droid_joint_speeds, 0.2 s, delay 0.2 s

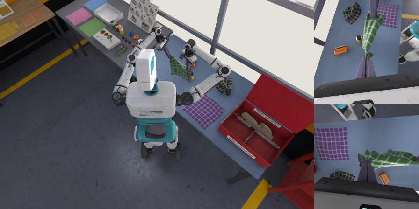R joints 116 57 -91 109 -69 105 -70, 398 -263 265, 0 0 -100, 82 57 0, 2. L joints 106 -12 -94 27 128 -93 -73, 534 -110 263, -18 -39 -90, -90 43 0, 2. Torso joints 354. Base. Camera -618 -163 1489, 48 10 -87, 5 -100 -8

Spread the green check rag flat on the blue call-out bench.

[-0.21, 0.06, -0.10, 0.36, -0.18, -0.27, 0.19, 1.00, 0.01, 0.49, -0.40, 1.09, 0.15, 0.57, 0.32, 1.00, -0.002, 0.000, 0.000, 0.00]
